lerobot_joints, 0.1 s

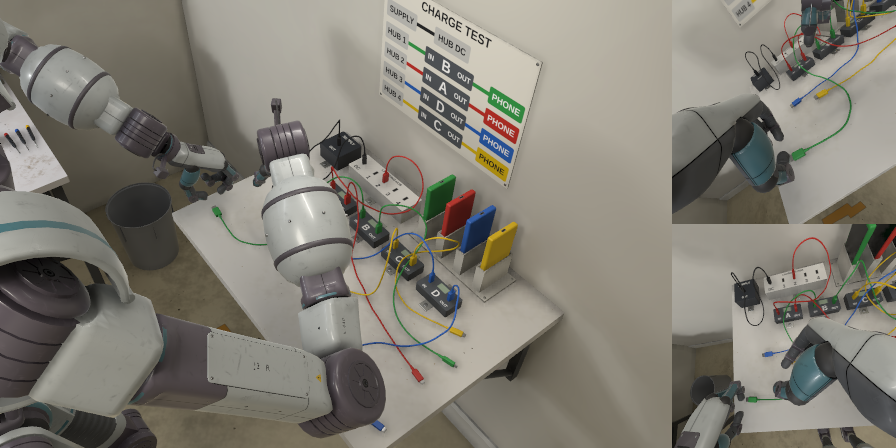R joints 54 18 -58 111 44 -88 109, 548 182 961, -30 67 -68, 76 -27 -60, 14, tips 21 34 153, 23 82 155, 9 54 93. L joints 76 80 -105 128 17 -45 76, 474 337 851, 0 0 -100, -99 11 0, 10, tips 24 -37 133, 26 -80 135, 9 -54 93. Torso joints 543. Base. Camera 73 -696 1882, 41 55 -73, 80 -60 0
{"right_j1.pos": 54.2, "right_j2.pos": 18.1, "right_j3.pos": -58.1, "right_j4.pos": 110.6, "right_j5.pos": 43.7, "right_j6.pos": -87.9, "right_j7.pos": 108.6, "right_grip.pos": 12, "right_thumb_x.pos": 21.4, "right_thumb_y.pos": 33.8, "right_thumb_z.pos": 153.0, "right_index_x.pos": 22.8, "right_index_y.pos": 82.3, "right_index_z.pos": 154.8, "right_middle_x.pos": 8.8, "right_middle_y.pos": 54.1, "right_middle_z.pos": 93.4, "left_j1.pos": 75.9, "left_j2.pos": 79.8, "left_j3.pos": -104.5, "left_j4.pos": 128.3, "left_j5.pos": 16.7, "left_j6.pos": -44.8, "left_j7.pos": 76.2, "left_grip.pos": 9, "left_thumb_x.pos": 23.7, "left_thumb_y.pos": -36.6, "left_thumb_z.pos": 133.1, "left_index_x.pos": 26.0, "left_index_y.pos": -80.4, "left_index_z.pos": 134.9, "left_middle_x.pos": 8.8, "left_middle_y.pos": -54.2, "left_middle_z.pos": 92.7, "t1.pos": 542.9, "forward.pos": 0.0, "left.pos": 0.0, "turn_left.pos": 0.0}

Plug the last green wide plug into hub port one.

{"right_j1.pos": 49.6, "right_j2.pos": 18.5, "right_j3.pos": -54.8, "right_j4.pos": 112.3, "right_j5.pos": 45.4, "right_j6.pos": -85.4, "right_j7.pos": 113.3, "right_grip.pos": 12, "right_thumb_x.pos": 21.6, "right_thumb_y.pos": 34.2, "right_thumb_z.pos": 152.9, "right_index_x.pos": 22.6, "right_index_y.pos": 82.7, "right_index_z.pos": 154.8, "right_middle_x.pos": 8.8, "right_middle_y.pos": 54.0, "right_middle_z.pos": 93.4, "left_j1.pos": 75.9, "left_j2.pos": 79.8, "left_j3.pos": -104.5, "left_j4.pos": 128.2, "left_j5.pos": 16.7, "left_j6.pos": -44.7, "left_j7.pos": 76.2, "left_grip.pos": 9, "left_thumb_x.pos": 23.6, "left_thumb_y.pos": -36.5, "left_thumb_z.pos": 133.1, "left_index_x.pos": 26.0, "left_index_y.pos": -80.5, "left_index_z.pos": 134.9, "left_middle_x.pos": 8.8, "left_middle_y.pos": -54.2, "left_middle_z.pos": 92.8, "t1.pos": 543.0, "forward.pos": 0.0, "left.pos": 0.1, "turn_left.pos": 0.0}
